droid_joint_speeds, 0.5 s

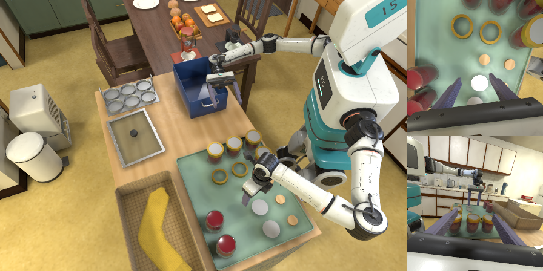R joints 68 31 -74 61 -22 77 -95, 507 -10 182, -28 96 -9, 96 28 0, 104. L joints 98 79 -98 114 -88 89 -10, 386 382 87, 0 -1 -100, -71 -71 1, 84. Torso joints 385. Base. Camera 553 795 1068, 4 -57 -82, -100 -8 0

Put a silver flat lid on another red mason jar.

[0.00, 0.00, 0.00, -0.01, 0.00, 0.00, 0.00, 0.19, -0.12, 0.69, 0.01, 0.09, -0.12, -0.06, 0.21, 0.34, 0.000, 0.000, 0.000, 0.000]
